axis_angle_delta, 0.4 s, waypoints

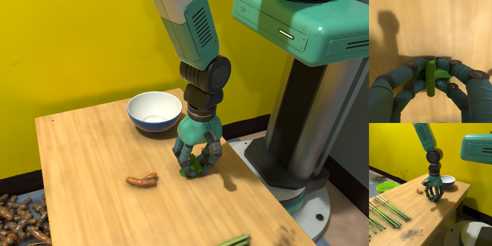R 322 93 15, 0 1 -100, 100 -4 0, 12, tips 19 -13 147, 18 15 146, -18 15 146, -18 -15 146. Camera 566 527 523, -34 -71 -61, -92 39 5

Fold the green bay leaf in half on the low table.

position: 0.2 0.0 -0.3; rotation: -0.56 -0.79 -0.26 0.7; gripper: 0.0; thumb: -0.1 2.0 -0.7; index: 0.0 -1.1 -0.2; middle: 0.0 -1.0 -0.2; ring: 0.0 1.1 -0.2
